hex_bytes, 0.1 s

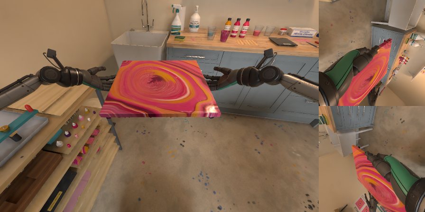R 191 266 508, -85 -14 52, 11 90 43, 15, tips 69 88 87, 30 114 118, 6 122 125, -19 114 119, -42 97 103. L -188 268 508, 85 -14 50, 11 -89 -43, 15, tips 69 -87 87, 30 -114 118, 5 -121 124, -19 -115 119, -43 -98 103. Base. Head 0 38. Camera 489, 0 68 73, 100 0 0

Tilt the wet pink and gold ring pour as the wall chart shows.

800800800800800800DB8800800800800800800800800800800800800800800800800800800800800800DAD8008008008008008008008008008008008008008008008297F6808800800
